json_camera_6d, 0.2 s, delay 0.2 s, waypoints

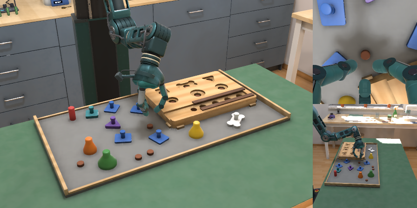R -23 15 1195, 2 87 50, 47 -45 76, 28, tips 0 -22 153, 19 11 152, -19 11 153. Base. Camera 699, -2 -86 -50
{"arm": {"position": [-0.023, 0.015, 1.195], "rotation": [-0.885, -0.218, 0.411, 0.465, -0.449, 0.763], "gripper": 0.028, "thumb": [0.000, -0.022, 0.153], "index": [0.019, 0.011, 0.152], "middle": [-0.019, 0.011, 0.153]}, "base": [0.000, 0.000, 0.000]}

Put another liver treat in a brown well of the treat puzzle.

{"arm": {"position": [-0.022, 0.035, 1.206], "rotation": [-0.881, -0.222, 0.418, 0.473, -0.447, 0.759], "gripper": 0.027, "thumb": [0.000, -0.022, 0.152], "index": [0.019, 0.011, 0.152], "middle": [-0.019, 0.011, 0.152]}, "base": [0.000, 0.000, 0.000]}
